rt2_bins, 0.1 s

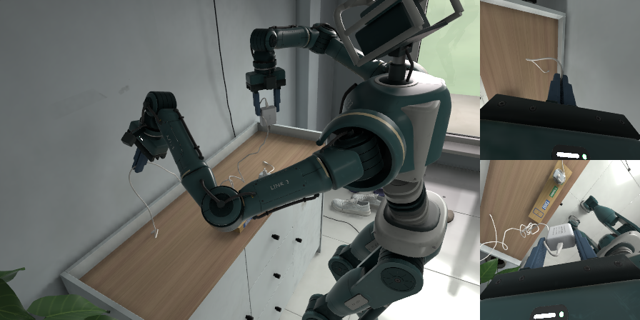R 384 19 403, -2 1 -100, -64 -77 1, 53. L 588 388 347, 47 18 -86, 88 -19 44, 3. Base. Camera -104 895 809, 49 -71 -50, -84 -53 -8

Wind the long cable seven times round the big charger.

0 129 126 129 128 128 118 153 129 144 132 130 125 132 246 128 128 128
